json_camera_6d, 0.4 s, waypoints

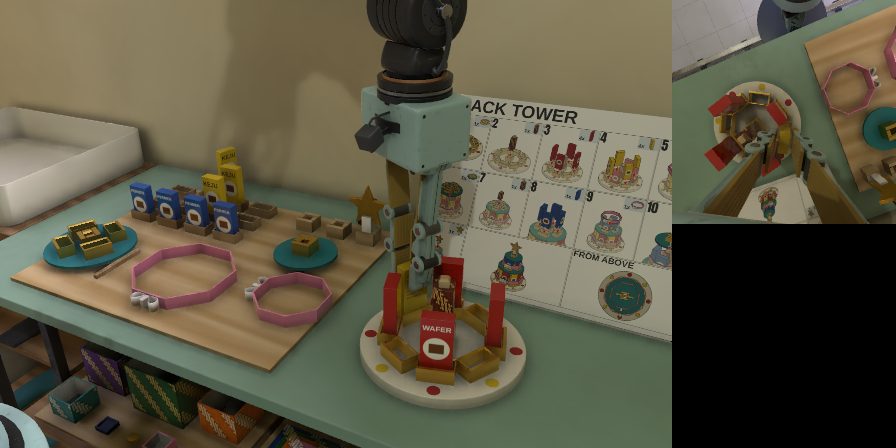R 103 56 868, 4 89 46, -51 -38 77, 28. Camera 551, -4 -89 -45
{"arm": {"position": [0.103, 0.056, 0.868], "rotation": [-0.859, 0.265, -0.439, -0.511, -0.375, 0.773], "gripper": 0.028}}

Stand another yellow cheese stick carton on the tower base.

{"arm": {"position": [0.098, 0.015, 0.852], "rotation": [-0.857, 0.263, -0.443, -0.514, -0.368, 0.775], "gripper": 0.028}}
